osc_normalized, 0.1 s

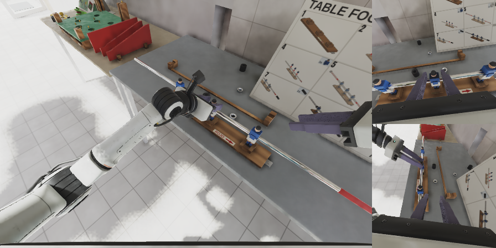R 437 -329 985, 57 41 -71, 58 -81 0, 38. L 580 -102 922, 58 -57 -57, -70 -71 0, 46. Base. Head 0 52. Camera 145 0 1351, 62 0 -79, 0 -100 0

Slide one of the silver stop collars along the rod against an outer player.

[0.068, 0.040, -0.061, 0.001, 0.000, 0.057, 0.10, -0.021, 0.027, 0.048, 0.000, 0.000, 0.000, 0.28, 0.000, 0.000, 0.000, 0.000, 0.000]
